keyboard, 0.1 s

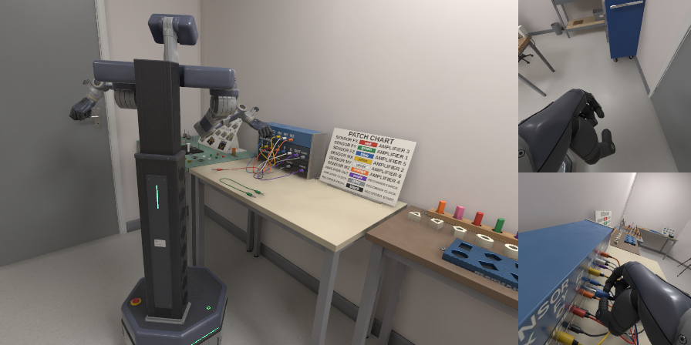R 75 307 1649, 46 88 9, 64 -26 -72, 1, tips 18 36 106, 19 58 108, 7 45 62, -10 43 55, -22 42 51. L -980 249 1552, -26 90 35, 53 -17 83, 11, tips 17 -28 107, 17 -66 107, 6 -43 74, -10 -41 66, -22 -39 59. Base. Camera 496, 2 30 95, 100 -6 0

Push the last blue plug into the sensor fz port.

R> d1 r1 w1 k1 j1 x1
